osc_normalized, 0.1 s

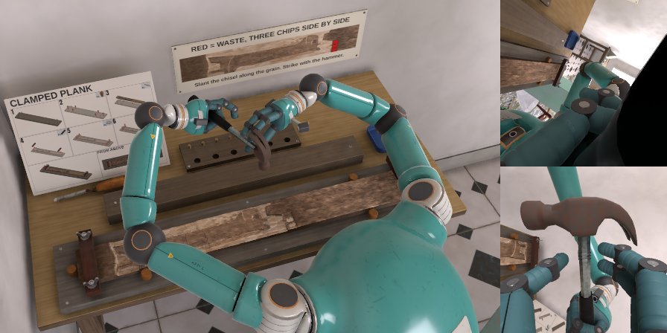R 440 50 345, -15 99 -8, -5 7 100, 35, tips 0 -27 145, 12 25 147, -12 25 147. L 554 14 311, -19 -90 -39, 27 -43 86, 0, tips 0 4 139, 12 33 61, -12 31 55. Base. Camera -308 624 1376, 51 -39 -77, -61 -80 0

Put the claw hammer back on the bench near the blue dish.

[0.000, 0.000, 0.000, 0.000, 0.000, 0.000, 0.45, 0.000, 0.000, 0.000, 0.000, 0.000, 0.000, 0.000, 0.000, 0.000, 0.000, 0.000, 0.000, 0.000, 0.000, 0.000, 1.00, 0.000, 0.000, 0.000, 0.000, 0.000, 0.000, 0.000, -0.012, 0.019, 0.000, 0.000, 0.000]
